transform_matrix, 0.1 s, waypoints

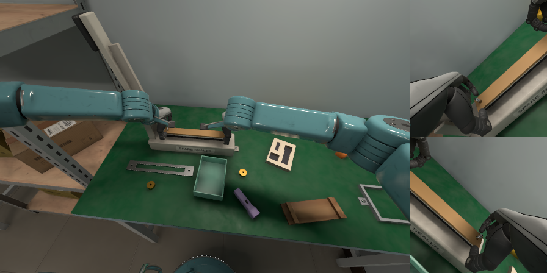R 550 -54 77, 0 0 -100, 100 -6 0, 23, tips 16 21 107, 17 71 108, 6 45 65. L 561 171 78, 0 0 -100, -100 5 0, 22, tips 16 -21 107, 18 -71 109, 6 -45 64. Base. Camera 157 4 513, 66 3 -75, 5 -100 0
right matrix: 0.055 0.998 0.001 0.550 0.998 -0.055 -0.001 -0.054 -0.001 0.001 -1.000 0.077; gripper: 0.023; thumb: 0.016 0.021 0.107; index: 0.017 0.071 0.108; middle: 0.006 0.045 0.065
left matrix: -0.052 -0.999 0.002 0.561 -0.999 0.052 -0.005 0.171 0.005 -0.002 -1.000 0.078; gripper: 0.022; thumb: 0.016 -0.021 0.107; index: 0.018 -0.071 0.109; middle: 0.006 -0.045 0.064
base: 0.000 0.000 0.000

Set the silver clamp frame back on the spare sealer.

right matrix: 0.064 0.998 -0.003 0.550 0.998 -0.064 -0.004 -0.054 -0.004 -0.003 -1.000 0.077; gripper: 0.030; thumb: 0.016 0.016 0.107; index: 0.016 0.078 0.107; middle: 0.006 0.045 0.070
left matrix: -0.046 -0.999 -0.003 0.561 -0.999 0.046 -0.001 0.171 0.002 0.003 -1.000 0.078; gripper: 0.031; thumb: 0.015 -0.015 0.107; index: 0.016 -0.078 0.108; middle: 0.006 -0.044 0.069
base: 0.000 0.000 -0.001
